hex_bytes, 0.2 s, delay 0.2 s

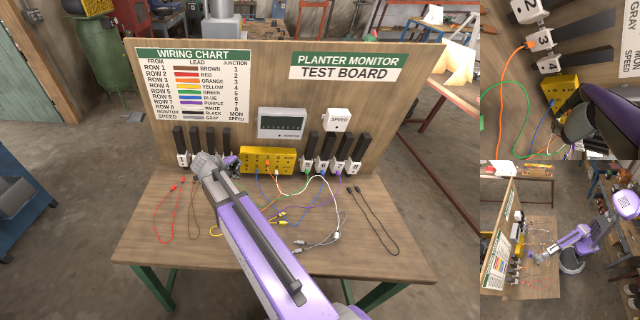R -11 683 650, 60 80 -4, 10 -3 99, 0, tips 15 38 122, 16 59 122, 6 36 87, -9 32 78, -18 32 70. Base. Camera 1692, 0 67 74, 100 0 0

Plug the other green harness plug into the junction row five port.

9616EA8A0982837A11FFF800800800800800800800800800800800800800800800800800800
